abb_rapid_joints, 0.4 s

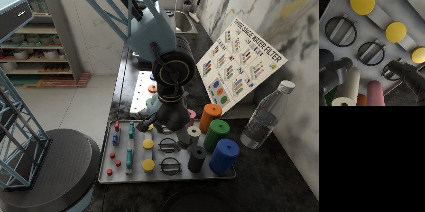R joints 47 56 28 97 -33 34 -127, 693 -296 71, 5 7 -100, -57 82 3, 58, tips 0 -44 176, 30 122 158, 0 37 177, -30 122 159. Torso joints 626. Base. Camera 618 -618 516, 9 72 -69, 99 -10 3
MoveAbsJ [46.8,55.9,27.8,97.1,-32.9,34.4,-126.8], vmax, fine, tool0;
g_MoveTo 58.1;
Set_thumb [0.0,-44.1,175.7];
Set_index [30.3,122.3,158.4];
Set_middle [0.0,37.3,177.2];
Set_ring [-30.3,122.2,158.5];
Set_torso [625.6];
Set_base [0.0,0.0,0.0];

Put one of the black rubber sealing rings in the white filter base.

MoveAbsJ [47.5,56.7,28.1,97.5,-33.7,32.3,-127.9], vmax, fine, tool0;
g_MoveTo 63.5;
Set_thumb [0.0,-44.8,176.0];
Set_index [30.3,124.5,156.5];
Set_middle [0.0,42.5,177.6];
Set_ring [-30.3,124.4,156.6];
Set_base [-0.1,0.0,0.0];
